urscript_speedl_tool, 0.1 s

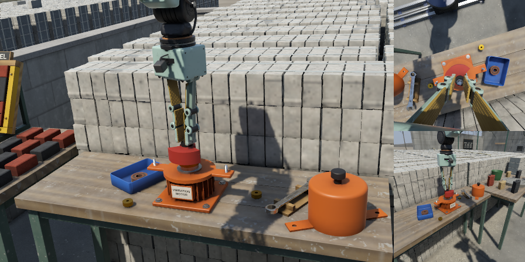R -61 411 1111, 0 100 0, -70 -1 71, 26. Camera 1402, -2 34 94, 100 7 0

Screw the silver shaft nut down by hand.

speedl(in_tool([-0.087, 0.015, -0.005, 0.00, 0.00, 0.00]), a=5)
rq_move(217)
